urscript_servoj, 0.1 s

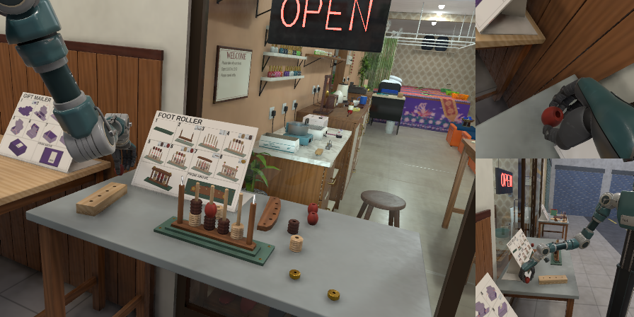R joints 7 22 9 77 18 -51 3, 537 -395 54, 1 -1 -100, 96 -27 1, 28, tips 15 26 124, 21 69 125, 4 68 125, -12 63 122, -28 65 109. Torso joints 884. Base. Camera -784 -303 504, 88 -38 -28, -37 -93 9
servoj([0.1244, 0.3846, 0.1656, 1.3490, 0.3190, -0.8860, 0.0487])
rq_move(181)
set_thumb([0.015, 0.026, 0.124])
set_index([0.021, 0.069, 0.125])
set_middle([0.004, 0.068, 0.125])
set_ring([-0.012, 0.063, 0.122])
set_little([-0.028, 0.065, 0.109])
set_torso([0.884])
set_base([0.000, 0.000, 0.0000])

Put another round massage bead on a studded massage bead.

servoj([0.1026, 0.4178, 0.1944, 1.5192, 0.3351, -1.0444, 0.0803])
rq_move(221)
set_thumb([0.016, 0.036, 0.121])
set_index([0.020, 0.061, 0.123])
set_middle([0.004, 0.066, 0.124])
set_ring([-0.013, 0.063, 0.122])
set_base([0.000, 0.000, -0.0001])
